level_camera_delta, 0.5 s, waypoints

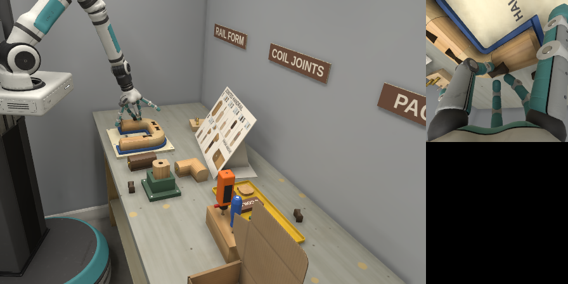R -336 650 1523, 25 96 11, -42 0 91, 28, tips 0 -22 147, 108 -35 134, 13 18 147, -13 17 146, -108 -35 134. Base. Camera 1520, 3 45 89, 100 -7 0

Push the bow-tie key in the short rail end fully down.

R492491515500500500499t500500500i505498495m500500500r500500499l495498495 B500500500
